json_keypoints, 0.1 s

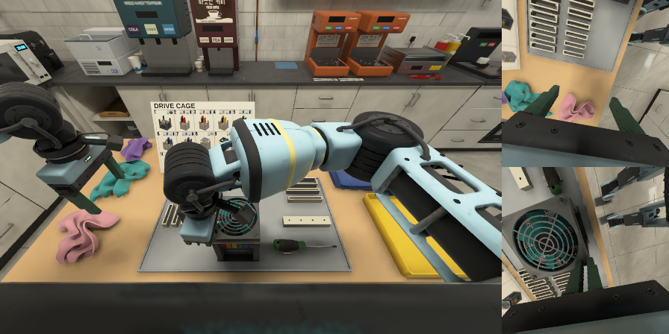R 287 90 189, 0 0 -100, -100 8 0, 8. L 366 347 244, 0 1 -100, -100 1 0, 93. Base. Head 0 46. Camera 116 0 587, 69 0 -72, 0 -100 0
{"right": {"points": [286.8, 89.8, 308.7, 301.0, 88.9, 188.7, 272.7, 91.2, 188.7]}, "left": {"points": [366.7, 346.1, 364.4, 309.7, 347.7, 244.6, 422.8, 346.7, 244.3]}, "base": [0.0, 0.0, 0.000], "head": [0.002, 0.803]}

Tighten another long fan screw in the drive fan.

{"right": {"points": [286.9, 89.9, 309.0, 296.1, 85.4, 189.0, 278.0, 94.9, 189.0]}, "head": [0.004, 0.803]}
